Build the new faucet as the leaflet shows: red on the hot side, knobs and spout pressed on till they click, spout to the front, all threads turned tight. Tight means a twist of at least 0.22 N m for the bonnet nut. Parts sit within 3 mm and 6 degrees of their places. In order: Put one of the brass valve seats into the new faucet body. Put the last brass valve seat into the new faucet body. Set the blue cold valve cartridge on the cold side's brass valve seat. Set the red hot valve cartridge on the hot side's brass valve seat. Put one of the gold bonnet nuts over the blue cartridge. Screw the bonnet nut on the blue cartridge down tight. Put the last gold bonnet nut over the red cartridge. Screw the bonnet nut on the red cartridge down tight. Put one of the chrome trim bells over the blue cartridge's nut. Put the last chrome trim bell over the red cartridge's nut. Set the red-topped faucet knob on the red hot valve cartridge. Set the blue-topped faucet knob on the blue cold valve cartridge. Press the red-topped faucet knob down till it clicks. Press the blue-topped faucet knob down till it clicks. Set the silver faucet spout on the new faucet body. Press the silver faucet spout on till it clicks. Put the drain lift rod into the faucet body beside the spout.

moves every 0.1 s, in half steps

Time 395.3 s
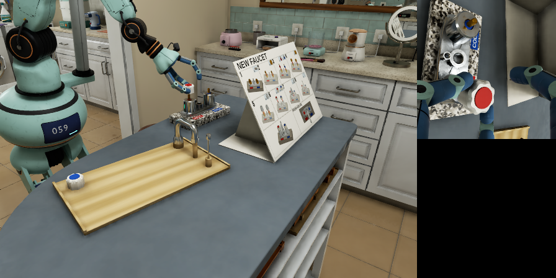C526 R490578514570571500537463415048t500474647i534519647m473516648e395463516

R500516500
R500520500500500500500
R500520500
R500516500
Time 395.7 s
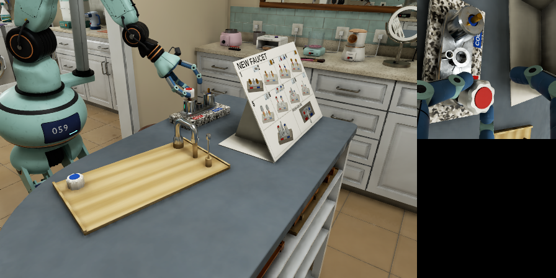C526 R491582514570572499537463415048t500474647i534519647m473516648e398465516

R500512500
hold
R500500500
hold
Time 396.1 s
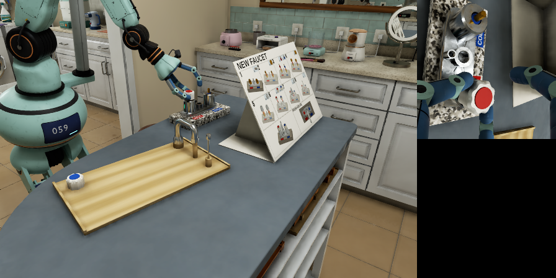C526 R491583514570572499537463415048t500474647i534519647m473515648e400465516

hold
Rt500499500m502499499
Rt500499500m501500500
Rt500498500i502501500m498501500
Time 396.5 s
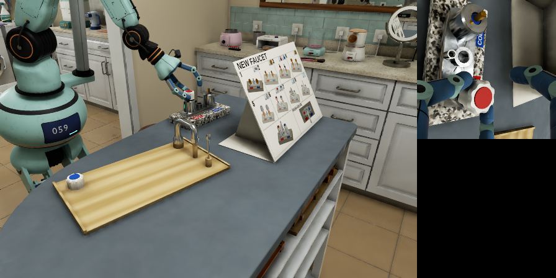C526 R491583514570572499537463415049t500472647i534519647m473516648e400465516

Rt500497500i504502500m496501500
Rt500489500i507504500m491504499
Ri503502500m494503499
Rt500494500i499500500m497502499
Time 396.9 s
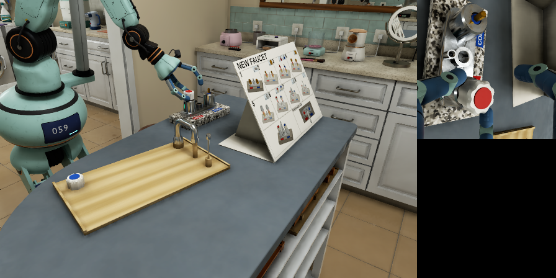C526 R491583514570572499537463415064t500463647i539522647m466519648e400465516

Ri494497500m500500499
Rm501500499
hold
Rm501500500
